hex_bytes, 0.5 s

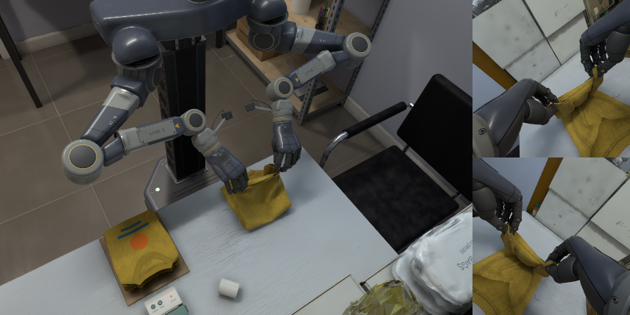R 75 936 592, 29 95 -12, 66 -29 -69, 0, tips 15 43 123, 20 57 126, 5 54 125, -13 49 122, -27 52 109. L 194 935 662, -4 95 -32, -27 30 92, 0, tips 17 -46 122, 27 -55 126, 5 -54 125, -13 -49 121, -28 -51 109. Base. Camera 1070, 6 80 59, 100 -7 0

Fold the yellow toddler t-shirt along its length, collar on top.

81D6209BF6E77FD843FFF8008008008008008008008008008008008008008008008259E09C490C7F37D4FFF800800800800800800800800800800800800800800800800800800
